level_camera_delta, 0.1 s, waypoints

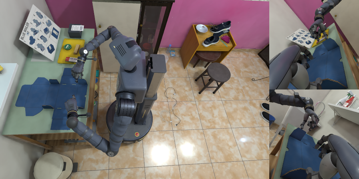R -349 1091 653, -12 87 -48, -21 -49 -84, 38, tips 15 11 116, 15 86 118, 6 44 74, -10 40 66, -22 39 59. L -344 1091 457, -15 87 47, 26 49 -83, 38, tips 15 -12 116, 15 -85 118, 6 -44 74, -10 -40 66, -21 -39 59. Base. Camera 1184, 7 88 47, 100 -8 0

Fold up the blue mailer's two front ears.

R500504487500501500502t501498501i500500500m500500500r500500500l500500500 L500504512501498500501t501501500m500500500r500500500l500500500 B500500500
